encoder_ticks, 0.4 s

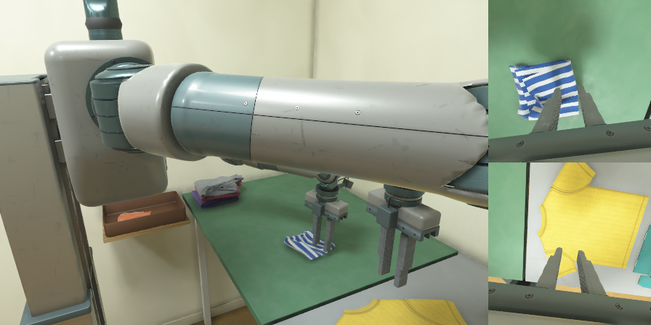R joints 92 59 -111 117 82 -72 59, 516 -334 972, 0 0 -100, 0 -100 0, 31. L joints 53 10 -72 78 52 -94 76, 601 12 815, -2 5 -100, 26 -97 -5, 33. Torso joints 824. Base. Camera 33 -731 1414, 36 87 -33, 92 -39 -3
3099,2717,784,3379,2979,1223,2721,31,2651,2162,1228,2931,2636,982,2915,33,824,0,0,2048

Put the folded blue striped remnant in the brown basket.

3099,2717,784,3378,2979,1223,2721,31,2646,2160,1226,2923,2631,990,2912,33,824,0,0,2048
